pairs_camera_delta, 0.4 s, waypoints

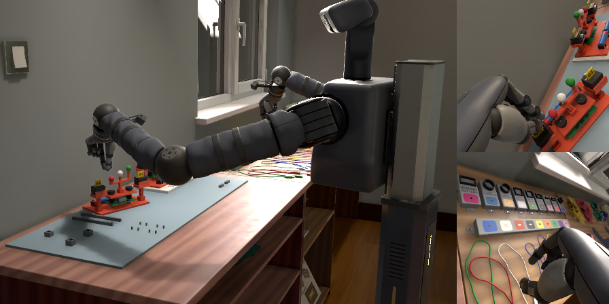R 154 -114 2166, 6 97 25, -38 -21 90, 13, tips 15 27 124, 15 66 126, 7 44 74, -10 40 66, -22 39 60. L -366 41 1661, -3 91 40, 42 38 -83, 0, tips 14 -40 124, 23 -48 125, 6 -49 124, -10 -41 61, -22 -40 55. Base. Camera 551, 2 -98 -21

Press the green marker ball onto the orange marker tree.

R: position x=+5 y=+0 z=+1 rotation rx=+0.0 ry=+0.4 rz=+0.1 grip=-1 thumb thumb_x=+0 thumb_y=+0 thumb_z=+0 index index_x=+0 index_y=+0 index_z=+0 middle middle_x=+0 middle_y=+0 middle_z=+0 ring ring_x=+0 ring_y=+0 ring_z=+0 little little_x=+0 little_y=+0 little_z=+0 | L: position x=+15 y=-10 z=+47 rotation rx=-0.1 ry=+3.8 rz=+0.8 thumb thumb_x=+1 thumb_y=-5 thumb_z=+0 index index_x=+0 index_y=-2 index_z=+0 middle middle_x=+1 middle_y=+1 middle_z=+0 ring ring_x=+0 ring_y=+0 ring_z=+1 little little_x=+1 little_y=+0 little_z=+1 | base forward=+0 left=+0 turn_left=+3.2
